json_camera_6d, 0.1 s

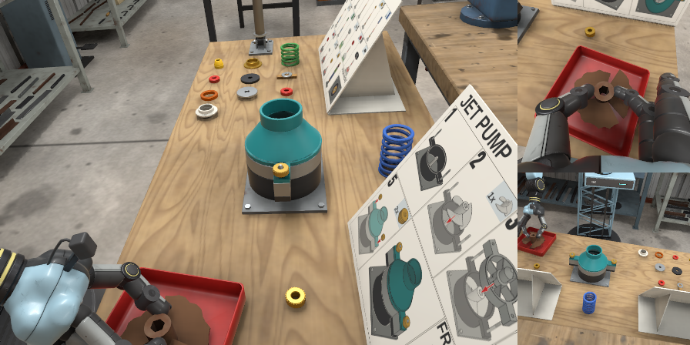R -140 202 536, 77 45 45, 10 61 -78, 30, tips 0 -28 176, 30 102 174, 0 26 178, -30 95 176. Base. Camera 536, -9 -78 -62
{"arm": {"position": [-0.140, 0.202, 0.536], "rotation": [0.626, -0.651, -0.429, 0.099, 0.612, -0.785], "gripper": 0.030, "thumb": [0.000, -0.028, 0.176], "index": [0.030, 0.102, 0.174], "middle": [0.000, 0.026, 0.178], "ring": [-0.030, 0.095, 0.176]}, "base": [0.000, 0.000, 0.000]}

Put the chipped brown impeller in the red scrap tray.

{"arm": {"position": [-0.141, 0.203, 0.537], "rotation": [0.627, -0.650, -0.429, 0.099, 0.613, -0.784], "gripper": 0.031, "thumb": [0.000, -0.028, 0.176], "index": [0.030, 0.104, 0.173], "middle": [0.000, 0.026, 0.178], "ring": [-0.030, 0.094, 0.176]}, "base": [0.000, 0.000, 0.000]}
